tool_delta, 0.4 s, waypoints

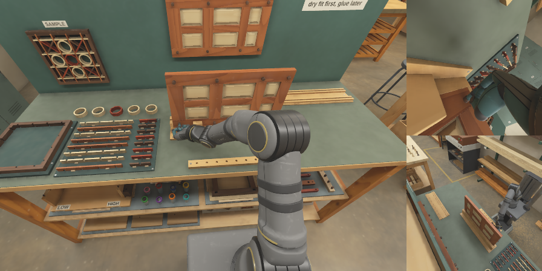R -103 568 570, -25 17 95, -82 48 -30, 0, tips 17 37 67, 15 39 104, 5 37 62. Base. Head -5 48. Camera 1493, 0 74 67, 100 0 0

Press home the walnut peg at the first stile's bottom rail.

R510494475501500497500t500500500i500501501m500500500 B501500500 E499500
